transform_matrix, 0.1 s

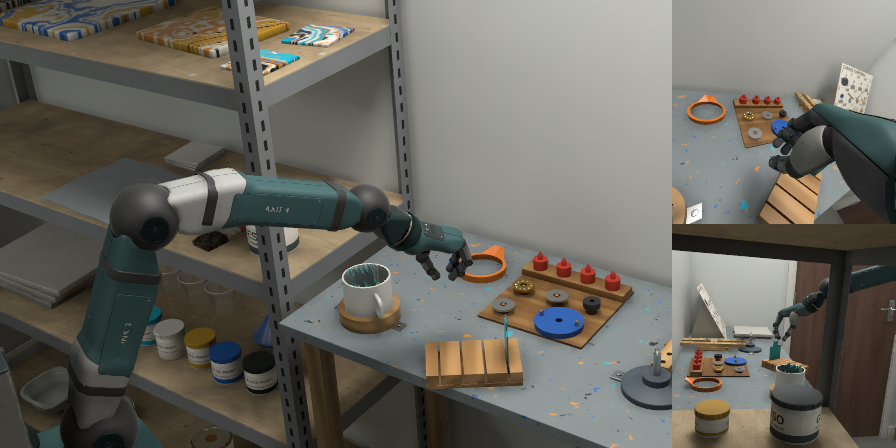R 685 17 152, 20 27 -94, 92 -38 8, 12, tips 15 33 124, 24 60 125, 6 60 125. Base. Camera -123 -1326 1074, 37 81 -46, 88 -46 -10
matrix: 0.339 0.920 0.197 0.685 0.883 -0.384 0.272 0.017 0.325 0.081 -0.942 0.152; gripper: 0.012; thumb: 0.015 0.033 0.124; index: 0.024 0.060 0.125; middle: 0.006 0.060 0.125
base: 0.000 0.000 0.000

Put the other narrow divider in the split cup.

matrix: 0.415 0.883 0.221 0.705 0.852 -0.462 0.245 -0.044 0.318 0.087 -0.944 0.151; thumb: 0.015 0.034 0.124
